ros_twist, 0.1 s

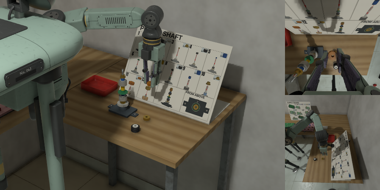R 645 -117 147, 0 0 -100, 1 -100 0, 25. Base. Camera -683 -969 953, 73 49 -48, 56 -83 1

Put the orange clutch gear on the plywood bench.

twist: {linear: {x: 0.014, y: -0.032, z: -0.237}, angular: {x: 0.00, y: 0.00, z: 0.00}}
gripper: {position: 0.000}
cmd_vel: {linear: {x: 0.000, y: 0.000}, angular: {z: 0.00}}
